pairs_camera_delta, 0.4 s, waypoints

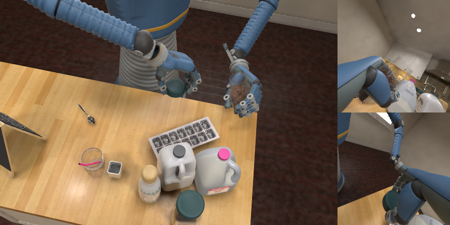R 31 -111 1298, 1 67 74, 92 -30 26, 74, tips 27 22 198, 37 123 200, 7 121 200, -22 115 194. L 274 -28 1288, -54 78 -31, -75 -28 60, 20, tips 27 -49 196, 37 -101 197, 8 -89 198, -22 -100 193. Camera 1246, 5 -51 -86

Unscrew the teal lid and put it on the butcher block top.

R: position x=-64 y=+32 z=+49 rotation rx=+5.0 ry=+15.0 rz=+23.4 grip=-16 thumb thumb_x=+2 thumb_y=+33 thumb_z=-5 index index_x=-1 index_y=-21 index_z=-4 middle middle_x=+1 middle_y=-13 middle_z=-3 ring ring_x=+0 ring_y=+0 ring_z=+0 | L: position x=+0 y=-1 z=+0 rotation rx=+0.4 ry=+0.2 rz=-0.2 grip=-15 thumb thumb_x=+3 thumb_y=-24 thumb_z=-7 index index_x=+0 index_y=+11 index_z=-3 middle middle_x=+0 middle_y=+5 middle_z=-2 ring ring_x=+0 ring_y=+2 ring_z=+0
